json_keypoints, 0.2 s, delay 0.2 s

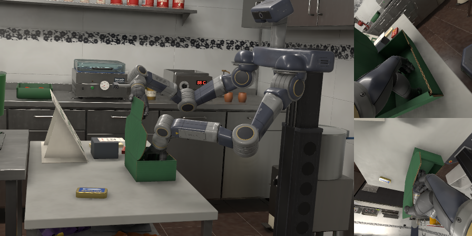R 611 -93 249, 31 95 -6, -22 1 -97, 58, tips 15 10 124, 21 83 126, 4 83 125, -13 84 122, -27 86 109. L 525 48 17, 0 0 -100, -2 100 0, 57, tips 15 -10 124, 22 -82 125, 4 -82 125, -12 -84 122, -27 -86 109. Base. Camera 992 1911 544, -27 -95 -16, -96 27 5
{"right": {"points": [573.8, -207.1, 256.0, 620.1, -93.9, 287.3, 602.7, -92.9, 210.8], "thumb": [15.2, 9.9, 124.2], "index": [20.5, 83.3, 125.6], "middle": [4.3, 83.3, 125.3], "ring": [-12.6, 83.7, 121.7], "little": [-27.4, 86.2, 108.8]}, "left": {"points": [524.9, 48.3, 136.8, 524.8, 86.4, 16.7, 526.1, 9.3, 16.9], "thumb": [15.4, -10.1, 123.9], "index": [21.6, -82.4, 125.0], "middle": [4.2, -81.9, 124.7], "ring": [-12.1, -84.1, 121.7], "little": [-27.5, -85.8, 109.2]}, "base": [0.0, 0.0, 0.000]}

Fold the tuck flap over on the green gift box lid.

{"right": {"points": [561.1, -211.4, 229.0, 580.5, -96.0, 276.1, 599.3, -94.6, 200.6], "thumb": [14.8, 10.5, 124.2], "index": [20.7, 83.7, 125.8], "middle": [4.3, 83.4, 125.3], "ring": [-12.9, 84.0, 121.6], "little": [-27.7, 86.2, 108.4]}, "left": {"points": [525.1, 47.1, 124.1, 524.4, 88.9, 4.9, 525.7, 10.1, 3.3], "thumb": [15.2, -10.7, 124.0], "index": [21.1, -83.8, 125.3], "middle": [3.2, -85.1, 125.9], "ring": [-12.1, -85.0, 121.1], "little": [-27.9, -85.5, 109.6]}, "base": [0.1, 0.1, 0.000]}
